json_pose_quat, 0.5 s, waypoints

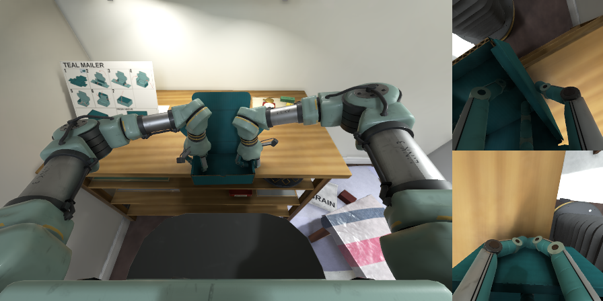R 487 -106 12, 1 -17 -99, -91 40 -8, 2, tips 0 -8 144, 2 1 143, -16 8 138. L 482 111 36, 0 10 -100, -2 100 10, 40, tips 0 22 147, 26 -18 148, -24 -18 148. Base. Head 0 50. Camera 101 -1 567, 64 0 -77, 0 -100 0
{"right": {"position": [0.487, -0.106, 0.012], "rotation": [0.042, 0.541, -0.837, 0.072], "gripper": 0.002, "thumb": [0.000, -0.008, 0.144], "index": [0.002, 0.001, 0.143], "middle": [-0.016, 0.008, 0.138]}, "left": {"position": [0.482, 0.111, 0.036], "rotation": [0.002, 0.010, -0.999, -0.048], "gripper": 0.040, "thumb": [0.000, 0.022, 0.147], "index": [0.026, -0.018, 0.148], "middle": [-0.024, -0.018, 0.148]}, "base": [0.000, 0.000, 0.000], "head": [-0.001, 0.871]}

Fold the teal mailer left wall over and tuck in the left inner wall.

{"right": {"position": [0.485, -0.107, 0.002], "rotation": [0.046, 0.540, -0.837, 0.074], "gripper": 0.016, "thumb": [0.000, 0.014, 0.129], "index": [-0.027, -0.015, 0.116], "middle": [-0.002, 0.001, 0.133]}, "left": {"position": [0.483, 0.114, 0.033], "rotation": [0.003, 0.011, -0.999, -0.049], "gripper": 0.021, "thumb": [0.000, 0.023, 0.147], "index": [0.016, -0.009, 0.146], "middle": [-0.013, -0.008, 0.146]}}
